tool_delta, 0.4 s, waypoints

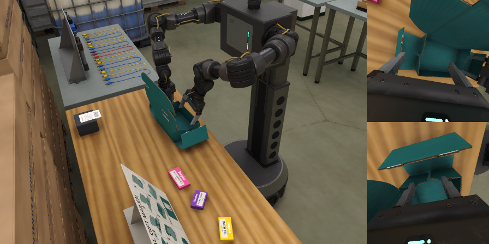R -170 1027 1471, -4 100 -3, 88 5 48, 66. L -47 951 1261, -42 90 6, -46 -27 84, 109. Base. Camera 1117, -4 62 78, 100 7 0

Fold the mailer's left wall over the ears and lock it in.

R502499517499500500502 L497425530477500492500 B500500500
